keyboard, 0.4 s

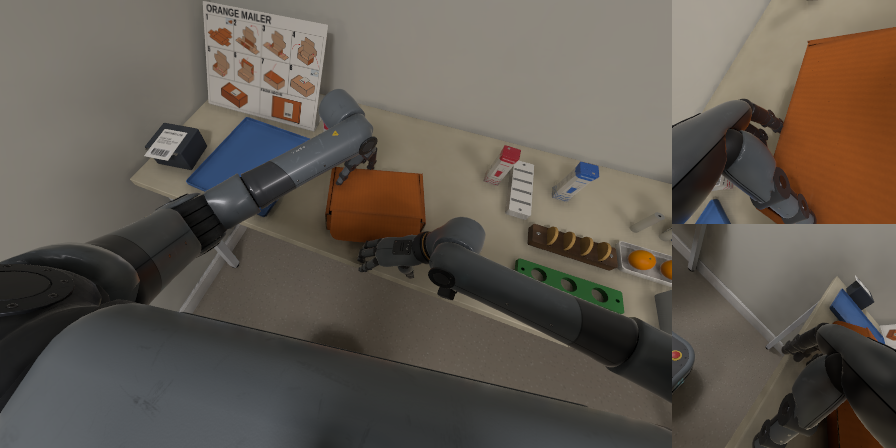R 123 645 242, 2 100 6, -97 1 24, 96, tips 16 -13 122, 29 105 124, 6 107 124, -18 107 121. L 52 587 497, -21 96 -15, -70 -26 -67, 67, tips 17 13 122, 28 -96 126, 6 -44 75, -13 -40 66. Base. Camera 671, 0 87 50, 100 0 0

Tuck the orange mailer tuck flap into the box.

R> w9 L> a1 r3 w2 k2 j2 x1
